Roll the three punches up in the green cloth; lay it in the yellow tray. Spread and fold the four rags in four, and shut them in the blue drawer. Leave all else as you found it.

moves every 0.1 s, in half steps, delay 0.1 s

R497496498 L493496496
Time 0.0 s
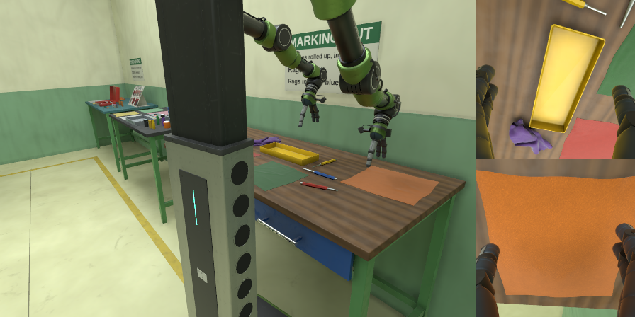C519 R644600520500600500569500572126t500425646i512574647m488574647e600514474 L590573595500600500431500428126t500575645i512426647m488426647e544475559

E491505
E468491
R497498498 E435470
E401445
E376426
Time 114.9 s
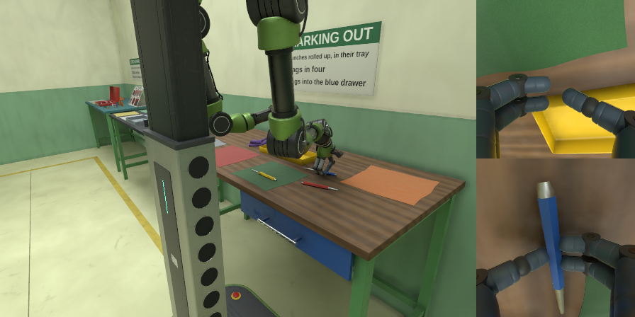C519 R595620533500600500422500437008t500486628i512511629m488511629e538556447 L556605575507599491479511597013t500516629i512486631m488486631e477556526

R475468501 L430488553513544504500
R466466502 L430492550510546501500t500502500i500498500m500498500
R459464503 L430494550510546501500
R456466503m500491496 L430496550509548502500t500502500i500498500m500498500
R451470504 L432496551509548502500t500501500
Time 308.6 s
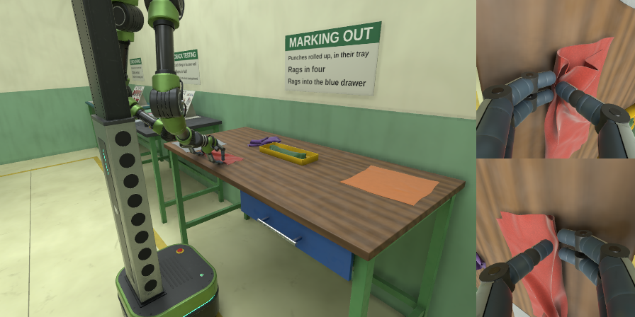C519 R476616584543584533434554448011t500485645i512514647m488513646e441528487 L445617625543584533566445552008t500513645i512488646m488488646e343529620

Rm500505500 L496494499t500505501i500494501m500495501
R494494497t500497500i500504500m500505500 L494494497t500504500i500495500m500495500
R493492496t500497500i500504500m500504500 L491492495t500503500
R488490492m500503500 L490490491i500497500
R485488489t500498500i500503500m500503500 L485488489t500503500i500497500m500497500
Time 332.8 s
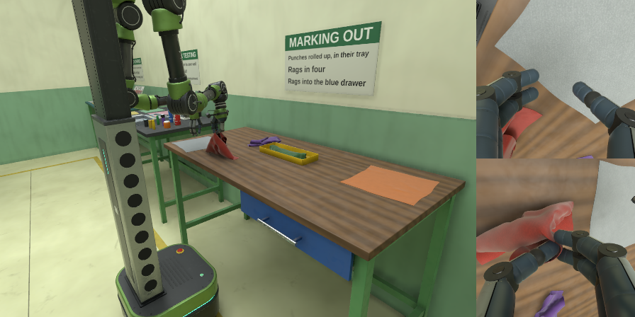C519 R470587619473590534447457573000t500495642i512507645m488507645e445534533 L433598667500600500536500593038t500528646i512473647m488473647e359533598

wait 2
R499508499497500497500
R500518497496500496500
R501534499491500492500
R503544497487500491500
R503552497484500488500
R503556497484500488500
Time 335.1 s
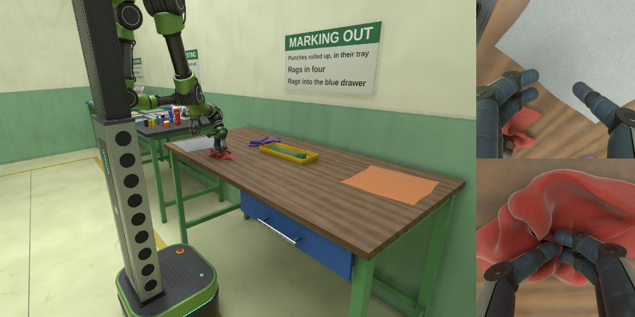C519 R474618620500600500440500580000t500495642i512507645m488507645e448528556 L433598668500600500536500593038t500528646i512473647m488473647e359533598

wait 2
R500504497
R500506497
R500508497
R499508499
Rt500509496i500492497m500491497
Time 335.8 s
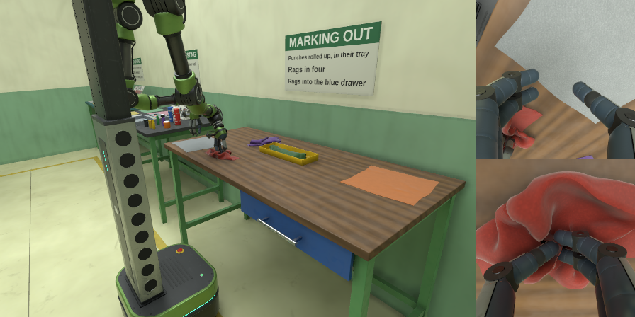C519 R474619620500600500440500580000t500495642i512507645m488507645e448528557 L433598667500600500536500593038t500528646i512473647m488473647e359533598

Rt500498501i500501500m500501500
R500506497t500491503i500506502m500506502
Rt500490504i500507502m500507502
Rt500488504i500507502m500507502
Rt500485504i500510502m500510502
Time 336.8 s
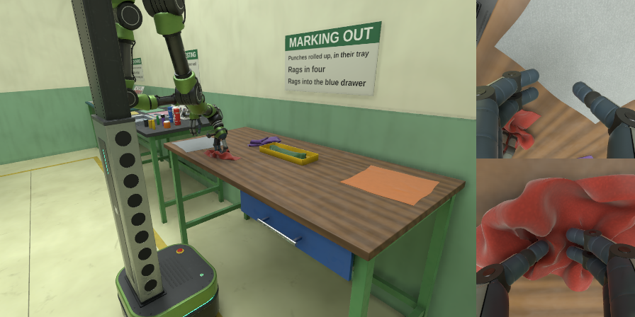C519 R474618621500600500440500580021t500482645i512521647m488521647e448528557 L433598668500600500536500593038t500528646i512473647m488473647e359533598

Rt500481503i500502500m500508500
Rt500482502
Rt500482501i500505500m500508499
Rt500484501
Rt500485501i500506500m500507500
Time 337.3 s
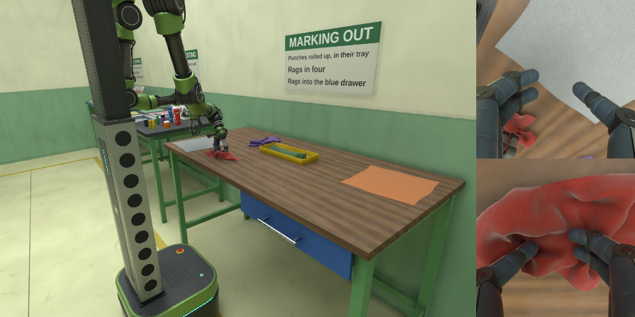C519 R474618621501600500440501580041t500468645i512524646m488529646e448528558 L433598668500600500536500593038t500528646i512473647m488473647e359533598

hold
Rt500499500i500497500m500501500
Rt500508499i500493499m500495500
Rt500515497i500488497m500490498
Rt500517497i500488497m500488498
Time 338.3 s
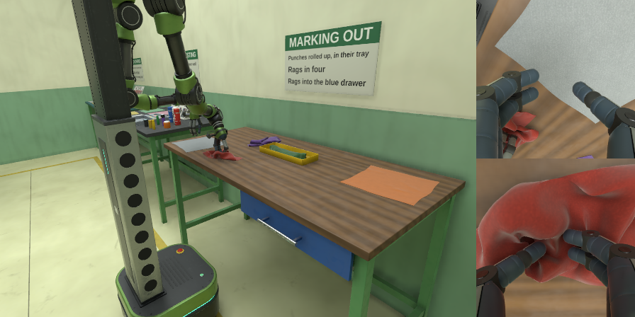C519 R474619620500600500440500580027t500479643i512522646m488525646e448528557 L433598667500600500536500593038t500528646i512473647m488473647e359533598

Rt500485504
Rt500486503m500504501
Rt500486503i500503501
Rt500487502
Rt500487502
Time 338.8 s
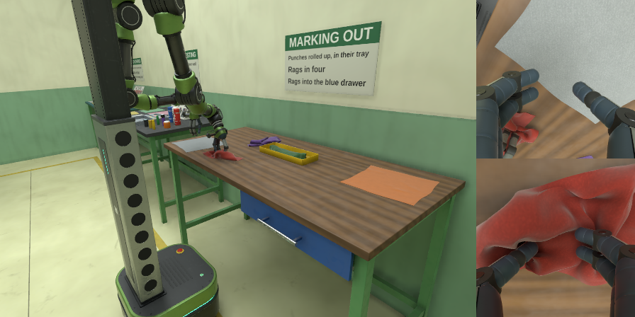C519 R474618621500600500440501580043t500470645i512530647m488531647e448528558 L433598668500600500536500593038t500528646i512473647m488473647e359533598

Rt500485501i500505500m500505500
Rt500485501i500506500m500506500
Rt500486501i500507500
Rt500487501i500506500m500506500
R501506493i500506500
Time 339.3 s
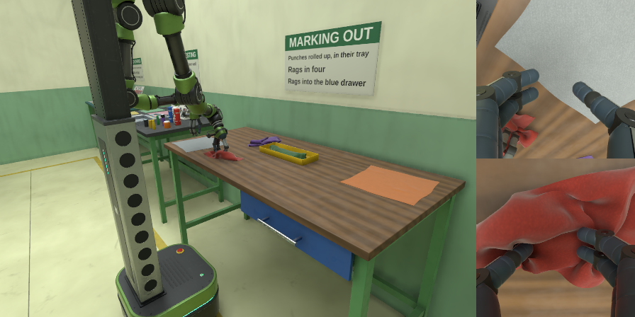C519 R474618621501600500440501580050t500465645i512533646m488532646e448528558 L433598668500600500536500593038t500528646i512473647m488473647e359533598

R501492493m500507500
R501474493m500507501
R500458494t500501500i500499500m500500501
R498450496t500513499i500493500m500492500
R497460497t500523496i500487498m500485498
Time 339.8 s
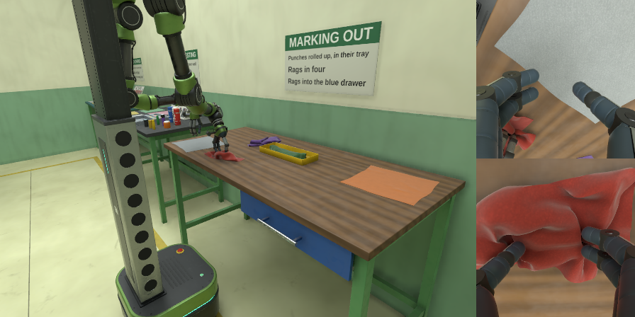C519 R474613620500600500440500580056t500461646i512535646m488534647e447529554 L434598668500600500536500593038t500528646i512473647m488473647e359533598

Rt500526494i500482497m500481496
Rt500496500i500503500m500505500
Ri500508502
R501498499t500485503m500513502
hold
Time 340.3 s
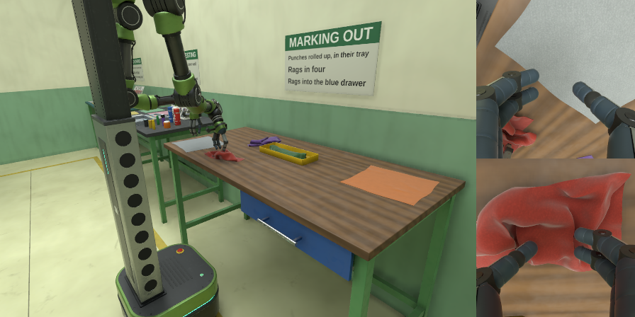C519 R474611620500600500440500580048t500467645i512532647m488532646e447529553 L433598668500600500536500593038t500528646i512473647m488473647e359533598

Ri500502500
R500498497
R499496499
R499492499
R499488499
R500484497
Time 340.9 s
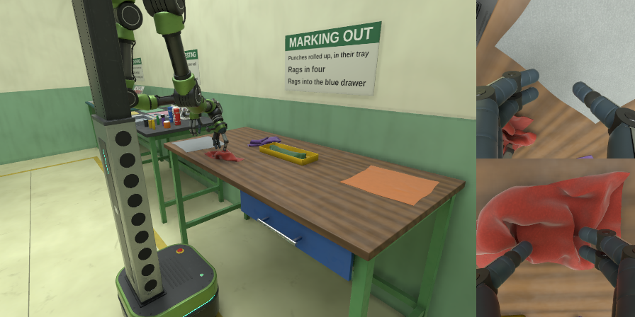C519 R474610620500600500440500580052t500465645i512534647m488534646e447529553 L433598667500600500536500593038t500528646i512473647m488473647e359533598

R500484497
R501484496500494500500 L503500494
R503486494500488500500i500499500 L505502491501504499500
R508492491500478500500t500504500i500497500m500497500 L512504484501508499500
R512496487500468500500t500502500i500498500m500498500 L517508478500512500500
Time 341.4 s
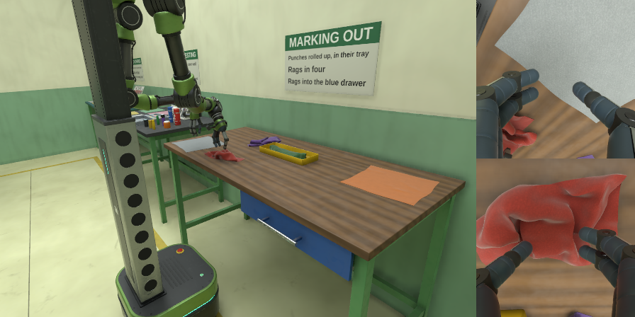C519 R474607620500600500437500578052t500465645i512534647m488534646e447530552 L434598667500600500537500593038t500528646i512473647m488473647e359533598

R516500482500458500500t500503500i500497500m500497500 L523510475500514500500
R519502482500454500500t500500501i500499500m500500501 L527512473500516500500
R519502482500450500500t500501500m500499500 L527512471500516500500
R519502482500450500500i500499500 L528512469500516500500
R519502482500450500500 L526512469500516500500
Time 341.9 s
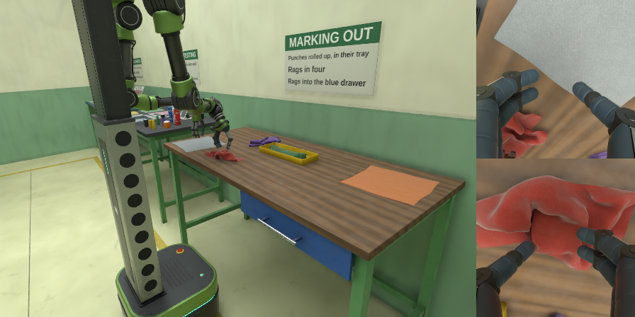C519 R478607617499600500416500554046t500468646i512531647m488532647e446532544 L439601662500600500547500588038t500528646i512473647m488473647e359533600

R519504482501450499500t500501500 L527512471500518500500t500498500i500501500m500501500
R519504482501450499500t500504499i500497499m500497499 L527512471500518500500t500499500
R519504482501450499500t500502500i500498500m500498500 L528512469500518500500
R519502482501450499500t500503500i500497500m500498500 L528512469500516500500
R519502482500450500500t500500501i500499500 L527512471500516497500
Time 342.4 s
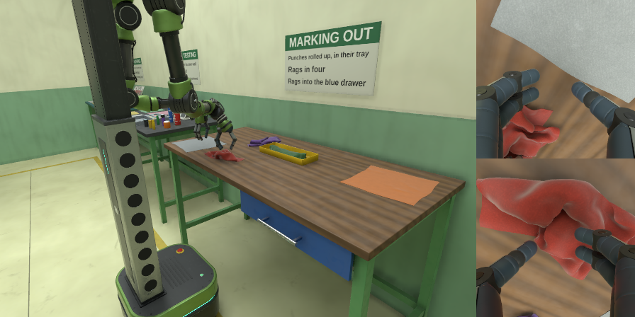C519 R482608614500600500402500522041t500471645i512529647m488529646e444534536 L445603656500600500557500582036t500527646i512474647m488474647e359534602

R518504481500450500500t500503500i500498500m500498500 L527512471500516497500
R518502484500450500500t500500501i500499500m500501500 L527512471499518499500
R519504482501450499500t500501500m500499500 L527512471500518500500
R518502484501450499500m500501500 L527514471500518500500
R519504482501450499500m500498500 L527514471500516500500
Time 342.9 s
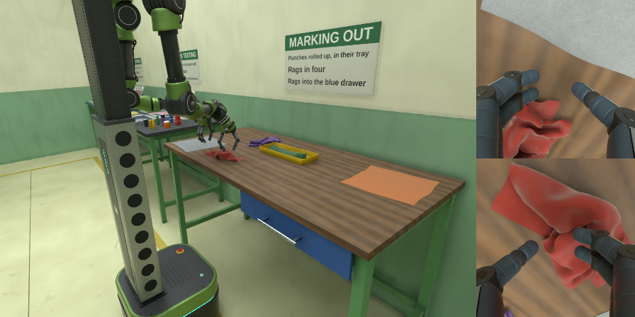C519 R486609611500600499401500488039t500472646i512527646m488529646e443535529 L451606651500600500566500575036t500527646i512474647m488474647e361534604

R519502482501450499500t500501500i500499500m500497500 L527512471500516500500
R519504482500450500500t500504499i500498500m500498500 L527512471500516500500
R519502482500450500500t500501500m500498500 L527512471500518500500t500498500i500501500
R518504484500452500500t500503499i500498500 L527512471500518500500t500499500m500501500
R516502485503454500500t500499500i500499500 L524512471499516499500
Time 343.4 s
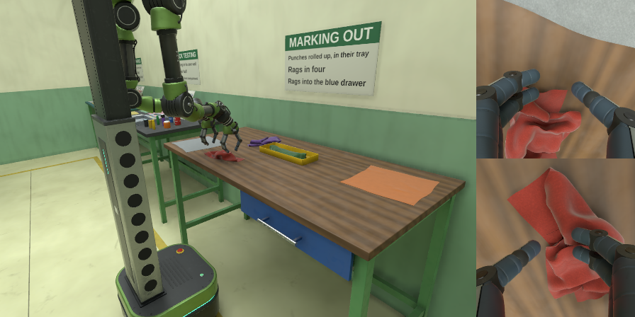C519 R490610608500600499411499455034t500474645i512526646m488526646e441535523 L457609645500600500575500566035t500526646i512475647m488474647e364534606

R514502488503464500500 L520508478499512499500
R511500488501472499500 L513506482499508499500
L508502491501506499500
L503502494
L500500497
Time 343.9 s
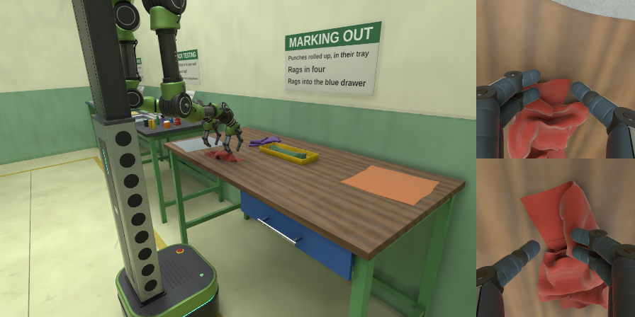C519 R492610606500600500421500439034t500474645i512525646m488526646e440535520 L460610642501600500579499562034t500526646i512475647m488475646e365535607

R499500499 L499500499500500500500
hold
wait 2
R500500500500506500500 L500500497
R503500500500516500500t500503500i500497500m500498500 L501500496t500499500
R506502500500528500500t500501500i500499500m500499500 L502502491i500501500m500501500
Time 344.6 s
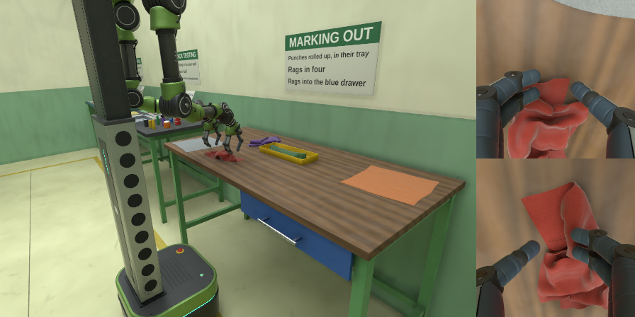C519 R493610606500600500419500441034t500474645i512525646m488525646e440535521 L460611642501600500579500562034t500526646i512475647m488475646e365535607

R508504497500538500500t500503500i500498500m500498500 L504504490m500500501
R511506497500544500500t500500501i500501500m500499500 L505506488t500496499i500503500m500503500
R511506497500546500500t500499500i500501500m500501500 L505506488t500499500i500501500m500501500
R511504497500546500500t500499500i500500501m500500501 L505504488t500496499i500503499m500503499
R510504498500546500500i500499500 L507504487t500500501i500501500m500501500
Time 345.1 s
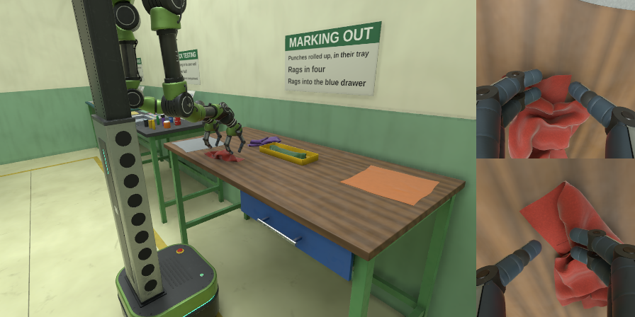C519 R495612606500600500406499466032t500475645i512524647m488525646e442535524 L461612640500600500579500562029t500523645i512477646m488477647e366535607

R510504498500548500500i500499500m500499500 L507504487m500501500
R510506498500548500500 L507506487t500501500i500499500
R511506497499548499500t500504499i500497499m500497499 L507506490i500501500m500501500
R511506497499548499500t500502500i500499500m500499500 L507506490t500498499i500501500
R511506497499548499500t500503500i500498500m500498500 L507504490t500495499i500503499m500503499
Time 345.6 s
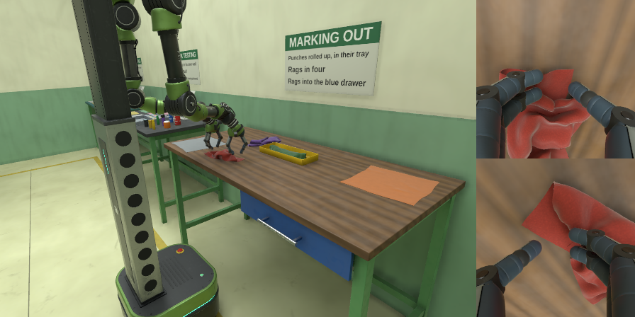C519 R497613605499600500400499498028t500477645i512522646m488523646e444535530 L463613638500600500579500562028t500523645i512478646m488478647e367535608

R513504498500546500500t500499500i500501500m500501500 L507504487t500499500i500502500m500502500
R511504497500546500500i500500501m500499500 L507504487t500498500i500502500m500503500
R510506498500546500500t500499500i500501500 L505506488t500501501i500500501m500500501
R508510497500540500500 L504510490499500501500
R507512498500530500500 L502512491
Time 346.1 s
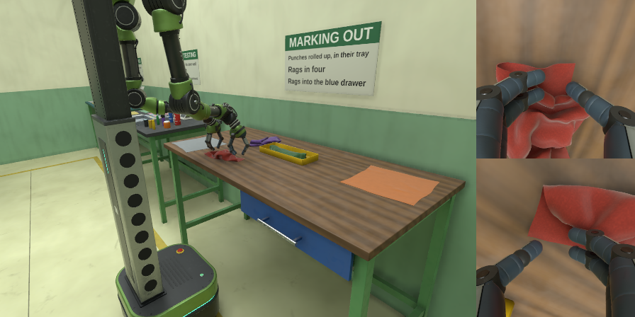C519 R499614605499600500404499529028t500476645i512523647m488522646e447534536 L464614636500600500579500562024t500521646i512480647m488480647e369535608

R503518497500518500500 L503518494
R501520499m500501500 L500520497
R499520499i500499500 L499520499
R499516499 L499516499
hold
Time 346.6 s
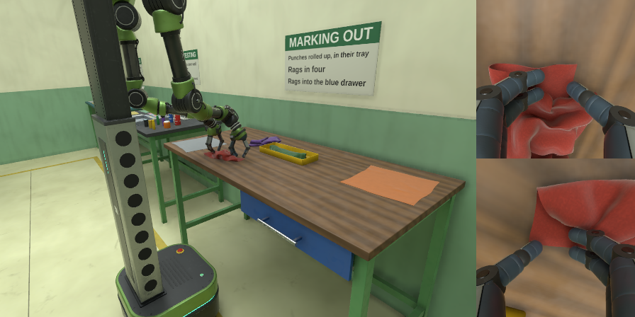C519 R500618605499600500407499537029t500476645i512522646m488522646e448533538 L464618636500600499579501562025t500521646i512479647m488480647e370535609

hold
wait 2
Lm500500499
R499502499 L499502499
R499504499
R499506499 L499502499
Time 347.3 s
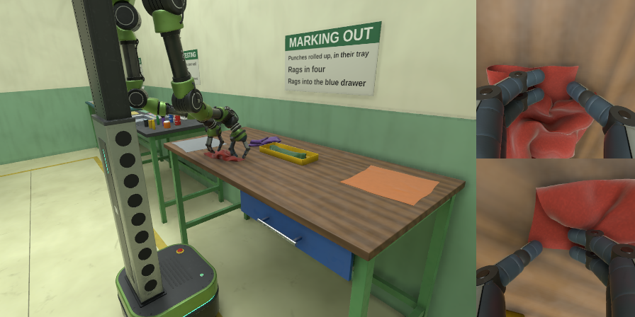C519 R500619605499600500407499537028t500476645i512522646m488523646e449533539 L464619636500600499579501562024t500521646i512479647m488480646e370535609

R499506499 L499502499
L499504499m500500501
Rt500502500i500498500m500499500
R499504499t500505499i500496499m500496499
Lm500499501
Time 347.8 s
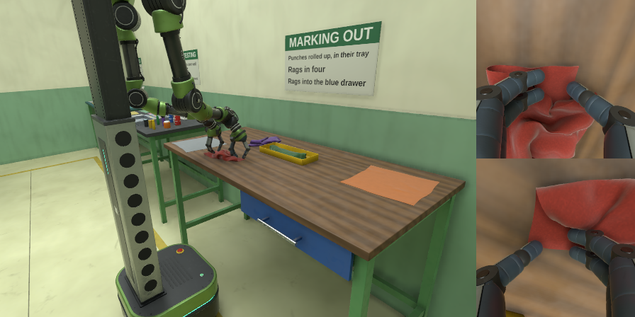C519 R500619605500600500407500537026t500478645i512521646m488522646e449533539 L464619635500600499579500562024t500521646i512480647m488480646e371535609

hold
Rt500501500 Lt500500499
Rt500499501m500500501
Ri500500501
Li500501500m500499501
R500504497t500504499i500496499m500497499 L500504500t500497500i500503499m500502500
Rt500508497i500493498m500493498 Lt500493498i500507498m500505499
Rt500513495i500489497m500489497 L501504501t500487495i500511496m500510497
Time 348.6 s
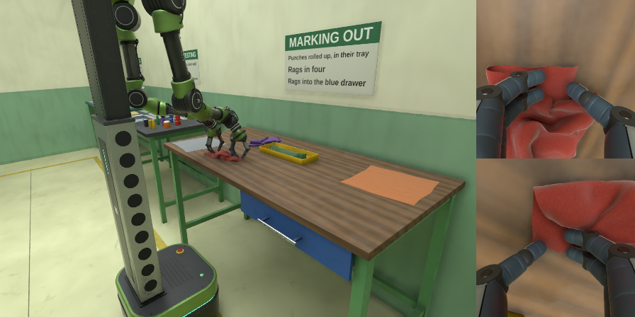C519 R500619605500600500407500537015t500484643i512516645m488517645e449533539 L464619636500600499579501562020t500519645i512482646m488481646e371535609

R501502499t500513495i500489497m500489497 L501502501t500482492i500515494m500515495
R503502497t500512495i500489496m500490496 L501502501t500485494i500513496m500513496
Rt500508497i500492497m500492497 L501500501t500489496i500509497m500510497
R500502497t500506499i500493498m500495499 L501502501i500508498m500507498
R500502497m500496499 Lm500507498
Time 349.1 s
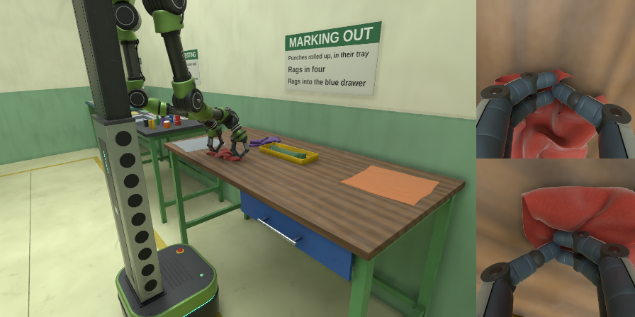C519 R501620605499600500407499537000t500497639i512505642m488505642e449533539 L465619636500600499579501562000t500505640i512492643m488493643e371535609

R501504499t500505499i500495499m500495499 L501504501t500492497i500509497m500507498
R503504497t500506498i500494498m500494499 Lt500491497i500509497m500508498
Ri500493498 L501504501t500490496i500510496m500508497
R503506497t500508496i500492497m500492497 L501504501i500511496m500509497
R503506497t500509496i500491497m500491497 Lt500489495m500510496
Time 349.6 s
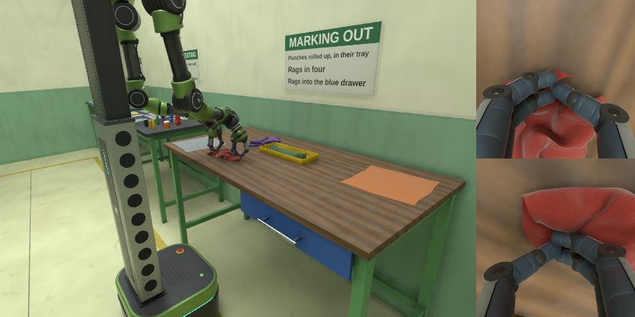C519 R501620605500600500407499537000t500497640i512504643m488505643e449533539 L465620637500600499579500562000t500505640i512493644m488493643e372535609

R503504497t500510495i500490496 L503504500
Li500512495
Rt500511495m500491496
L500504500
hold
Rt500511494i500489496m500490496 L500502500
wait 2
Ri500489495 Lm500511496
Rt500512494
Lt500488494
hold
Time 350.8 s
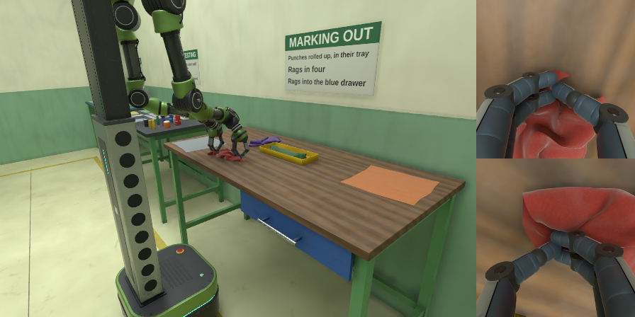C519 R501620605499600500407499537000t500497641i512504644m488504644e449533539 L466619637500600499579500562000t500504641i512493645m488494644e373535609

Rm500489495 Li500513494
R500504497
R500500497 L500498500
R500494497 L500492500
R500482497 L500482500
R498472496 L499472499
R493460490500492497500 L496462496503500497500
R487454482501484496500i500489495 L490456493504500496500
R480446474504472493500 L484448491505500494500
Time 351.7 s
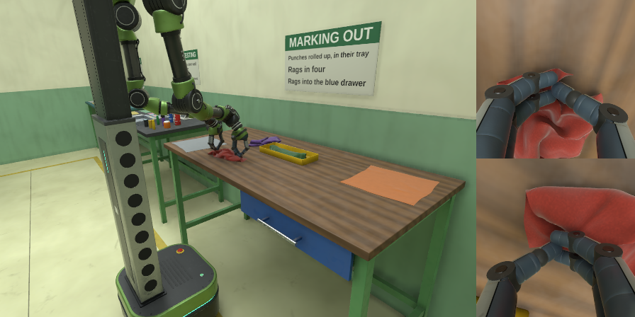C519 R501616604500600500406500535000t500498641i512503644m488503644e447534535 L466615637500600500579500562000t500504641i512493645m488495644e370535608

R474442466505462491500t500512494 L481442488507500493500
R476448467505462491500t500496505i500500503m500501503 L481448488507500493500
R483466477i500501502 L488466492t500488494
R491482489t500498501i500499500m500500501 L493484496
Rt500510495i500490495m500491496 Lm500511495
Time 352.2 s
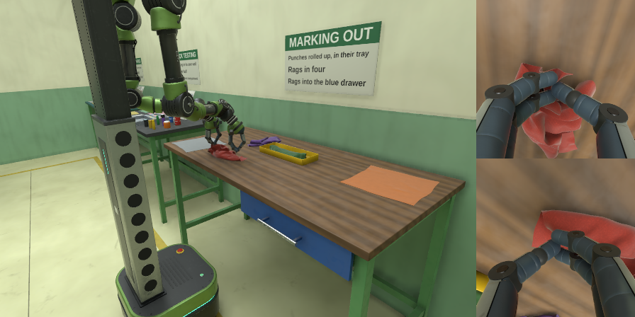C519 R497606599504600503401504515000t500496645i512504647m488505647e441535523 L463606635505600504579494562000t500504641i512493645m488495644e363534607

Rt500509495i500492496m500492496
Rt500503499i500496499m500496499
Rt500500501i500499500m500499500
R497498497 Lt500487494
Rt500499500 Li500513494
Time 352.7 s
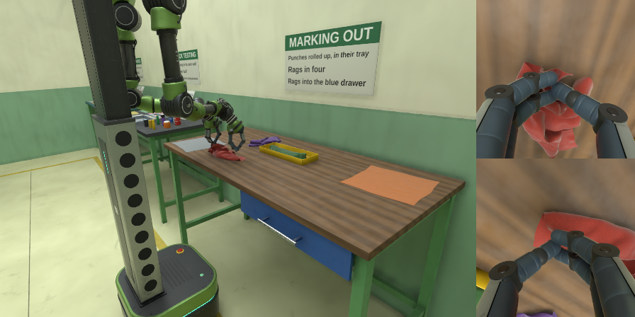C519 R497606599504600504401504514000t500496644i512504647m488504646e441535523 L463606635505600504579494562000t500502640i512495644m488497643e363534607

Ri500499500m500499500 Li500511495
Lm500510495
Rt500501500i500498499m500498499 Lt500505505i500499503m500499503
hold
Lt500503504
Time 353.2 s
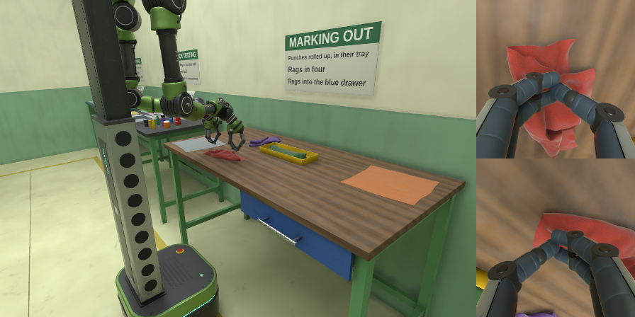C519 R497606599504600504401504514000t500496644i512503647m488504646e441535523 L463606635505600504579494562000t500504644i512495646m488495646e363534607

Ri500499499m500499499 Lt500497499i500505498m500504498
Lt500494497i500507497m500506497
Lt500499499i500503499m500502499
Lm500502500
hold
Lt500499500
Lm500502499
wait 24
R501498496500496500500 L501500499500492500500
R504496493500490500500 L506500500500484500500m500501499
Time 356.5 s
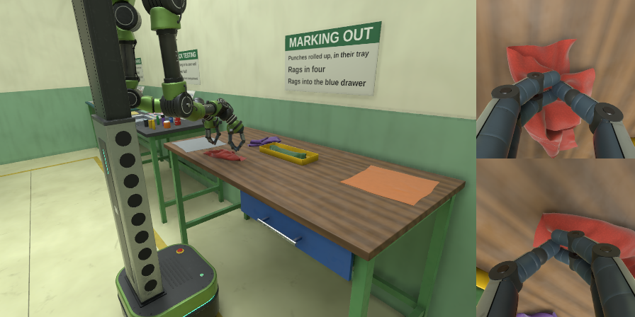C519 R497606599504600504401504514000t500496644i512504646m488504646e441535523 L463606635505600504578494562000t500505645i512496647m488496646e363534607

R505492488500482500500t500498500i500501500m500500499 L511502500499472499500t500501500i500500499m500499500
R508490486497476500500t500495500i500504500m500503500 L517502499497464500500t500503501i500497500m500497500
R511488483497472500500t500489501i500510500m500509500 L520504499497458500500t500510501i500491500m500491500
R512488481497470500500t500493501i500506500m500505501 L521504501497454500500t500505501i500495500m500495500
R510488480497470500500t500491501i500509501m500509501 L521504501497452500500t500509500i500491500m500491500
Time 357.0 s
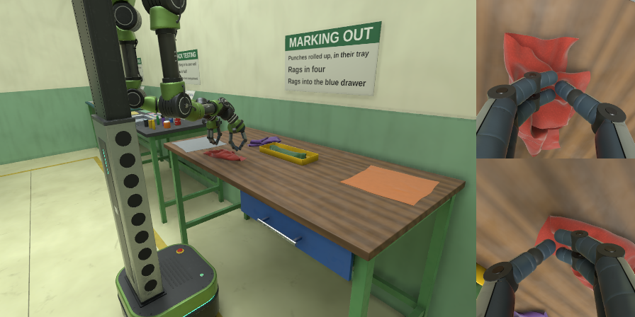C519 R499604596503600503400503498005t500488645i512510646m488510646e439535519 L466607635504600503561495579004t500511646i512491646m488490646e369535609

R510488480497470500500t500496500i500505500m500505500 L521504501497452500500t500504500i500496500m500496500
R510488480499470501500t500494500i500506500m500507500 L520504499497452500500t500507500i500493500m500493500
R510488480499468501500t500497500m500504500 L521504501497452500500t500504500m500496500
R510488480500468500500t500495500i500505500m500506500 L520504499497452500500t500506500i500494500m500494500
R512488481499470499500t500496500i500504500 L521504501499454501500t500504500
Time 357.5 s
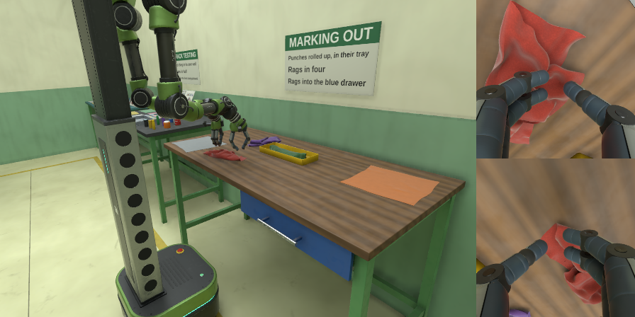C519 R502602592502600502403502477019t500481645i512518647m488517647e436535516 L471608635503600502532497595019t500519645i512483646m488483646e379535610

R512488481499470499500t500495500i500505500m500505500 L521504501499454501500t500505500i500495500m500495500
R512488481497470500500t500496500i500504500m500504500 L521506501499454501500t500504500i500496500m500496500
R509488481499470501500t500496500i500505500m500504500 L520506499499452501500t500504500i500495500m500495500
R511488483499470501500t500496500i500504500m500504500 L520504499499452501500t500504500i500496500m500496500
R510488480499470501500t500496500i500504500m500504500 L520504499499452501500t500504500i500495500m500495500
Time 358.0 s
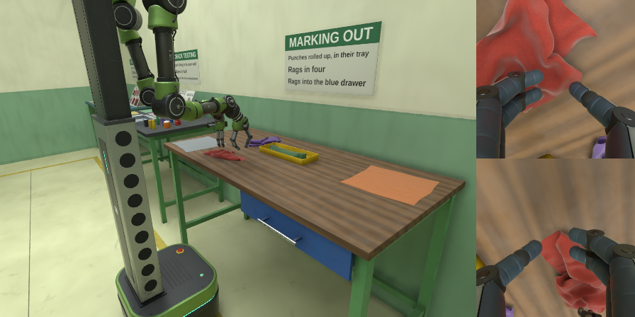C519 R504600589501600501409502458032t500475645i512524647m488524646e434534513 L475609636502600502501498600032t500525646i512476646m488476646e390533610

R510488480499468501500t500496500i500504500m500504500 L520504499496454502500t500504500i500496500
R509488481499470501500t500497500i500504500m500504500 L518506501496456502500t500504500i500496500m500496500
R509490484500472500500t500498500 L518506501499458501500
R505492488500480500500 L513512501499468501500t500501500
R502494491500488500500 L508518500500480500500
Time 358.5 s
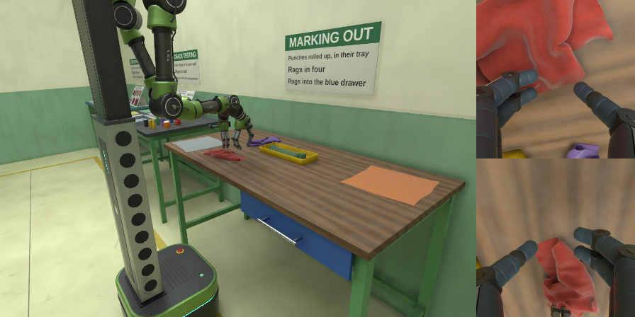C519 R506598585500600500419501441041t500471645i512529647m488529647e432534513 L479611636500600500471500596041t500530646i512472646m488472646e401531612

L500524500
L500526500
L497528500
L497528500
L500524500500500500500
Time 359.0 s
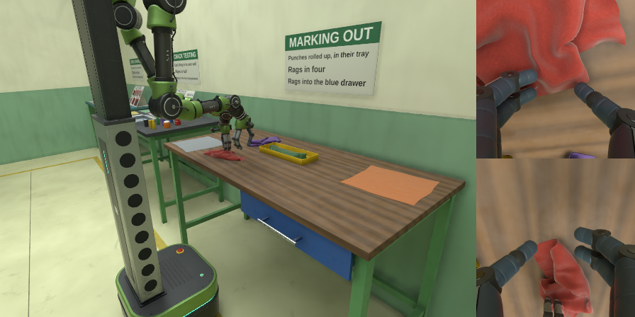C519 R507598585500600500421500439041t500471645i512529647m488529647e432534513 L480616636500600500467500595041t500530646i512471646m488471646e404529612

L499518499
L499512499
hold
L497502500
hold
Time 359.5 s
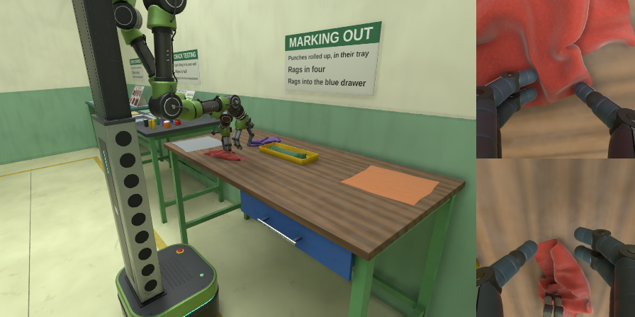C519 R507598585500600500421500439041t500471645i512529647m488529647e432534513 L480619636500600500467500595041t500530646i512471646m488471646e406529612

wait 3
R499500501 L496498502
hold
hold
R497498500
hold
hold
L497500500
L497502500
L497504500
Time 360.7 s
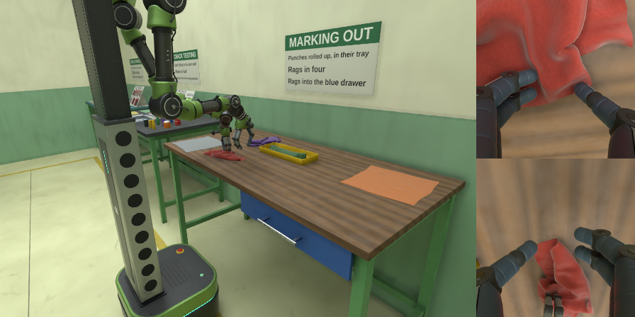C519 R507598585500600500421500439041t500471645i512529647m488529647e432534513 L479619636500600500467500595041t500530646i512471646m488471646e406529612

L499506499
hold
hold
hold
hold
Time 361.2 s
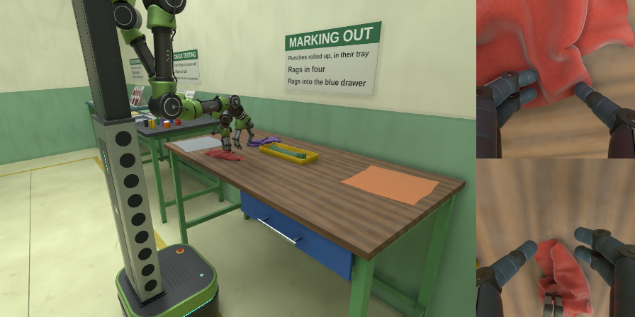C519 R507598585500600500421500439041t500471645i512529647m488529647e432534513 L479619636500600500467500595041t500530645i512471646m488471646e406529612

L497504500t500498499i500501500m500501500
Lt500493498i500504499m500505499
L499502501t500489497i500508498m500508498
Lt500489497i500509498m500509498
L497502500t500487496i500511498m500511497
L497502500t500492498i500508499m500507499
Lt500497500i500504500m500503500
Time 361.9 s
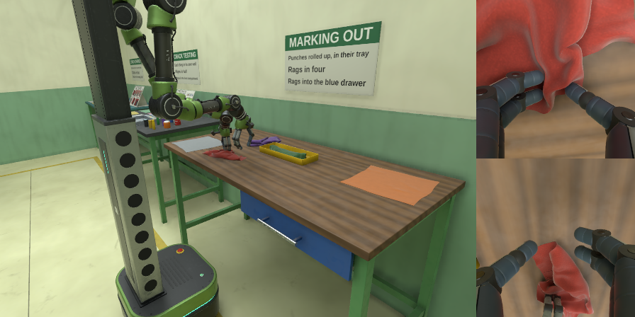C519 R507598585500600500421500439041t500471645i512529647m488529647e432534513 L479619636500600500467500595016t500515641i512481644m488482644e406529612

L497502500t500502502i500501501m500500501
Lt500504503i500498502m500498502
Lt500504503
L497504500i500497502m500498501
Lm500498501
Lt500503501
L496504502t500505501i500496502m500497501
Lt500507502i500494502m500495501
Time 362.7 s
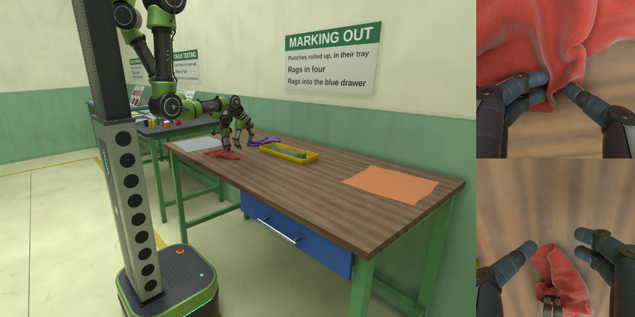C519 R507598585500600500421500439041t500471645i512529647m488529647e432534513 L479619636500600500467500595017t500517644i512483645m488483645e406529612

Lt500507502m500495501
L497504500t500506502i500493502m500495501
L497504500t500506501i500493502m500495501
Lt500500501i500498501m500500501
L497504500t500496499i500502500m500504499
Lt500492498i500505500m500507499
Lt500492497i500505499
